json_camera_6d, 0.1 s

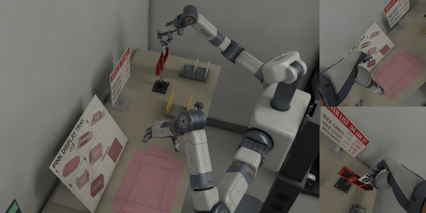R 25 -326 1838, -6 61 79, -96 -24 11, 0, tips 15 39 124, 23 53 126, 7 53 125, -10 42 57, -22 41 51. L 13 134 1333, -4 71 70, 86 38 -33, 96, tips 15 12 123, 21 -106 124, 4 -106 125, -13 -107 122, -28 -104 102. Base. Camera 2219, 4 -71 -70
{"right": {"position": [0.025, -0.326, 1.838], "rotation": [-0.263, 0.754, -0.602, -0.963, -0.245, 0.114], "gripper": 0.000, "thumb": [0.015, 0.039, 0.124], "index": [0.023, 0.053, 0.126], "middle": [0.007, 0.053, 0.125], "ring": [-0.010, 0.042, 0.057], "little": [-0.022, 0.041, 0.051]}, "left": {"position": [0.013, 0.134, 1.333], "rotation": [0.504, -0.593, 0.628, 0.862, 0.383, -0.331], "gripper": 0.096, "thumb": [0.015, 0.012, 0.123], "index": [0.021, -0.106, 0.124], "middle": [0.004, -0.106, 0.125], "ring": [-0.013, -0.107, 0.122], "little": [-0.028, -0.104, 0.102]}, "base": [0.000, 0.000, 0.000]}

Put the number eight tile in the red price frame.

{"right": {"position": [0.024, -0.325, 1.838], "rotation": [-0.290, 0.744, -0.602, -0.954, -0.272, 0.122], "gripper": 0.000, "thumb": [0.017, 0.054, 0.117], "index": [0.022, 0.043, 0.122], "middle": [0.006, 0.046, 0.121], "ring": [-0.011, 0.042, 0.057], "little": [-0.021, 0.041, 0.051]}, "left": {"position": [0.013, 0.134, 1.333], "rotation": [0.504, -0.593, 0.628, 0.862, 0.383, -0.331], "gripper": 0.096, "thumb": [0.015, 0.012, 0.123], "index": [0.021, -0.106, 0.124], "middle": [0.004, -0.106, 0.125], "ring": [-0.013, -0.107, 0.122], "little": [-0.028, -0.104, 0.102]}, "base": [0.000, 0.000, 0.000]}
